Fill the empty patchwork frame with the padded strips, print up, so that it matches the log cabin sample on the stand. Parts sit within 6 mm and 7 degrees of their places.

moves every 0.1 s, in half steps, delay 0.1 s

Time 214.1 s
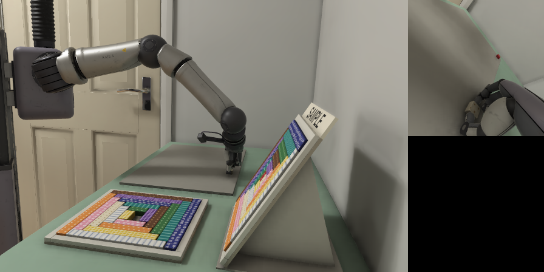C511 R527570483500600500521500598009t515522591i515552592m505537562r491534555e469483479

R496482501t500504499m500500497
R493468495m500500497r500500498
R480458473t500502500r500500498
R462460447t500502499m500500498e484452470
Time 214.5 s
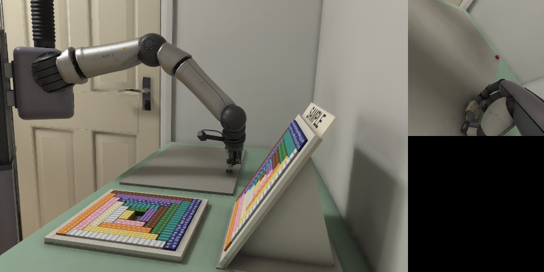C511 R527569482500600500521500598008t515524590i515552592m505537559r492534553e469481479

R444470417
R431482399r500501499
R424490388
R423494384
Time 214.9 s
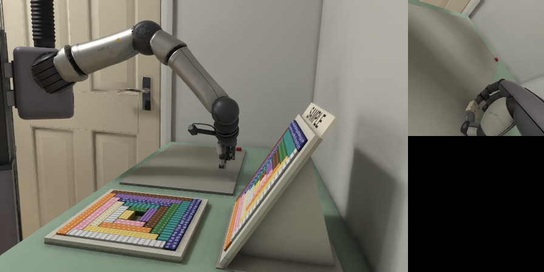C511 R520563471501600500521500598008t515524590i515552592m505537556r492534551e466473473

R421498384
R421498384e479490434
R421500384e478496432
R421500384e478502430
